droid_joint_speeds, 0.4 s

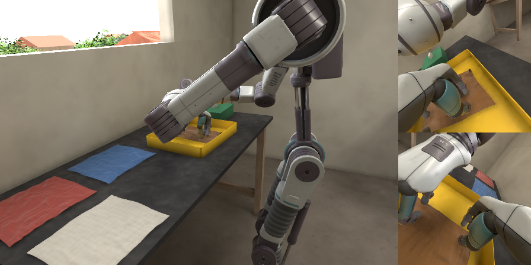R joints 19 40 -11 95 75 -83 -64, 560 -328 46, 0 0 -100, 24 97 0, 26, tips 21 35 153, 30 81 155, 5 81 155. L joints 59 8 -86 93 68 -56 -26, 415 -295 43, 0 1 -100, 25 97 1, 22, tips 21 -37 153, 30 -79 155, 6 -79 154. Torso joints 569. Base. Camera 22 1040 565, 28 -90 -35, -96 -29 -3

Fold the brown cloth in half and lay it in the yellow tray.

[0.02, -0.02, -0.03, -0.02, -0.02, 0.01, 0.01, 0.76, 0.000, 0.000, 0.000, 0.000, 0.000, 0.000, 0.000, 0.000, 0.000, -0.01, 0.04, 0.00, 0.01, 0.02, 0.00, -0.03, 0.81, 0.000, 0.000, 0.000, 0.000, 0.000, 0.000, 0.000, 0.000, 0.000, 0.000, 0.000, 0.000, 0.000]
